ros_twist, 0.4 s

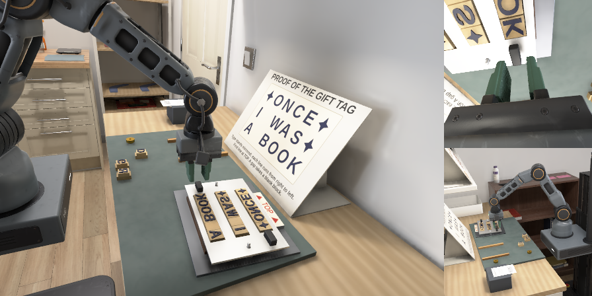R 487 -140 76, 0 -1 -100, -100 8 0, 26. Base. Camera 303 -653 421, 38 81 -45, 92 -39 8

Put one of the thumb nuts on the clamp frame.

twist: {linear: {x: -0.075, y: 0.208, z: 0.018}, angular: {x: 0.02, y: 0.01, z: 0.02}}
gripper: {position: 0.036}
cmd_vel: {linear: {x: 0.000, y: 0.000}, angular: {z: 0.000}}
